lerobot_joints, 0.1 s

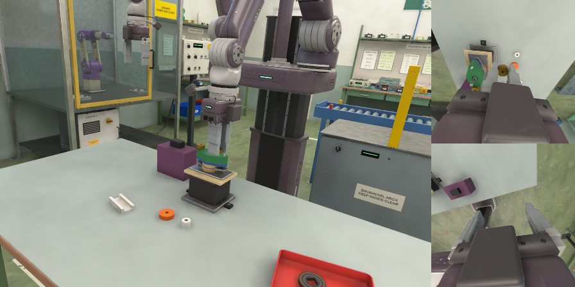R joints 36 3 29 107 -1 40 -36, 325 -384 369, 0 -1 -100, 0 -100 1, 94. L joints -7 36 33 84 0 26 96, 470 140 204, 1 0 -100, 100 0 1, 23. Torso joints 879. Base. Camera 1006 547 438, -75 -58 -31, -63 77 7
{"right_j1.pos": 36.2, "right_j2.pos": 3.4, "right_j3.pos": 28.8, "right_j4.pos": 107.2, "right_j5.pos": -0.7, "right_j6.pos": 40.3, "right_j7.pos": -35.6, "right_grip.pos": 100, "left_j1.pos": -6.7, "left_j2.pos": 36.5, "left_j3.pos": 32.9, "left_j4.pos": 83.7, "left_j5.pos": 0.2, "left_j6.pos": 26.1, "left_j7.pos": 96.2, "left_grip.pos": 25, "t1.pos": 878.9, "forward.pos": 0.0, "left.pos": 0.0, "turn_left.pos": 0.0}

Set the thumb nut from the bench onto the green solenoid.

{"right_j1.pos": 36.2, "right_j2.pos": 3.4, "right_j3.pos": 28.8, "right_j4.pos": 107.2, "right_j5.pos": -0.6, "right_j6.pos": 40.3, "right_j7.pos": -35.7, "right_grip.pos": 100, "left_j1.pos": -9.9, "left_j2.pos": 29.8, "left_j3.pos": 35.6, "left_j4.pos": 91.0, "left_j5.pos": -0.5, "left_j6.pos": 23.2, "left_j7.pos": 124.6, "left_grip.pos": 14, "t1.pos": 878.9, "forward.pos": -0.1, "left.pos": -0.1, "turn_left.pos": 0.0}
